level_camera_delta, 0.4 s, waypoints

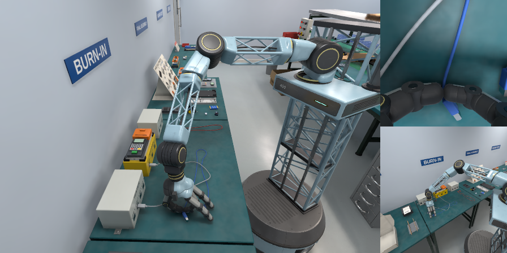R -41 752 524, 11 98 -13, 98 -13 -14, 0, tips 0 -12 157, 30 111 168, 0 9 160, -30 111 168. Base. Camera 756, -1 55 84, 100 2 0

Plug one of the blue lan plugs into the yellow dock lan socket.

R489502491504500499501t500500500i500501499m500497499r500501499 B500500500
